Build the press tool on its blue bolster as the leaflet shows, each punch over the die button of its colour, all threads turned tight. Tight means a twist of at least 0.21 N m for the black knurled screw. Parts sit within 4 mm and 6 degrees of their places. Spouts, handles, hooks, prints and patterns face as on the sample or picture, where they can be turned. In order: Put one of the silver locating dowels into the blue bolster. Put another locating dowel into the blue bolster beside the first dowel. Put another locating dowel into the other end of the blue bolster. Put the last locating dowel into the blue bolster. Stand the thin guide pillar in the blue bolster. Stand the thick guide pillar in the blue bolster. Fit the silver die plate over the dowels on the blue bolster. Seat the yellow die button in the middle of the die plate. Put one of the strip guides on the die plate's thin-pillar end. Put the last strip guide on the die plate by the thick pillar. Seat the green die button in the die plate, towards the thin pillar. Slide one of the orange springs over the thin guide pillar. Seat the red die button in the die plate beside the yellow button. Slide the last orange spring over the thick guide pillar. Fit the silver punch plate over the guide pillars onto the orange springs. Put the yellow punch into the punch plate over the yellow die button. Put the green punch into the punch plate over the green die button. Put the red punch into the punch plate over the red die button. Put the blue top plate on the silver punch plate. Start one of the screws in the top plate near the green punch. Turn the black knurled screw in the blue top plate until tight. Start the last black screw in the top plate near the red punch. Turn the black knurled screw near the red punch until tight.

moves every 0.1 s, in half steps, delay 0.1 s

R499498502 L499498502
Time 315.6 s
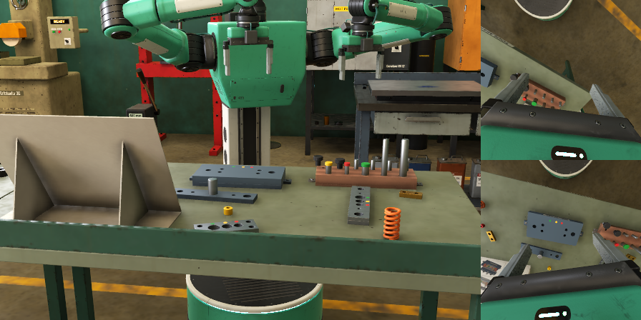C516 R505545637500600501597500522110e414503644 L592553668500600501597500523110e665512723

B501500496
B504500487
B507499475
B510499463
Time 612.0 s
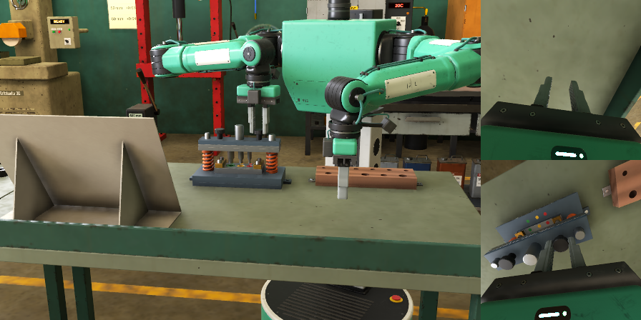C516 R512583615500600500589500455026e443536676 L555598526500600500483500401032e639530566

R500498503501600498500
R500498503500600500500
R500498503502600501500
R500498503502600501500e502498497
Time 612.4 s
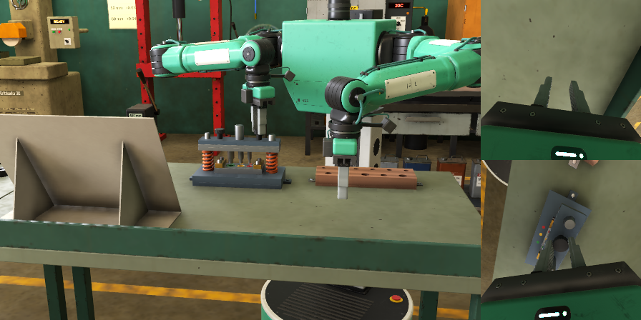C516 R512583615501600500533500406026e443536676 L555598526500600500483500401032e639530566

R502498501502600501500
R502498501501598498500
R502498501501598498500
R502498501501600498500e502496497
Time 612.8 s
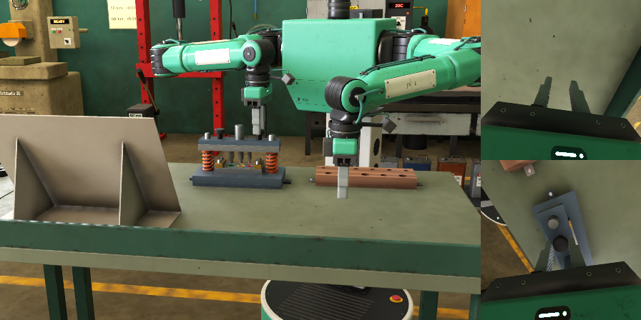C516 R512583615500600500459500409026e443536676 L555598526500600500483500401032e639530566

R502498501501600498500
R502498501501600498500
R502498501501600498500
R502498501501600498500
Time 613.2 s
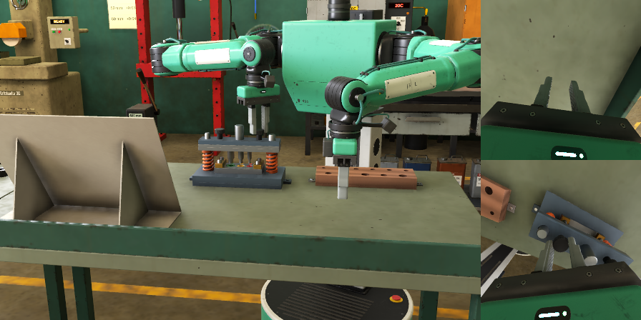C516 R512583615500600500407500463026e443535676 L555598526500600500483500401032e639530566

R502498501500600500500
R500498500500590500500
R500498500500570500500
R500498500500562500500
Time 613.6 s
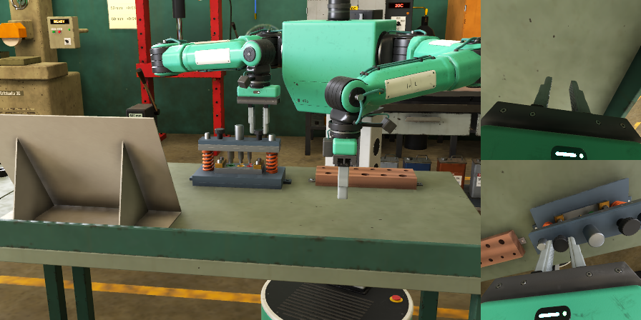C516 R512583615500600501406500534026e443535676 L555598526500600500483500401032e639530566

R500498500500564500500
R499498502500566500500
R499498502500568500500
R499498502500570500500
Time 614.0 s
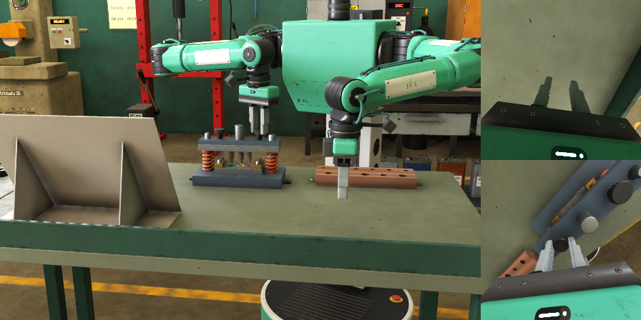C516 R512583615501600501433500574026e443535676 L555598526500600500483500401032e639530566

R499498502500572500500e500494500
R500498503500572500500
R500498503500572500500
R500500503502556501500
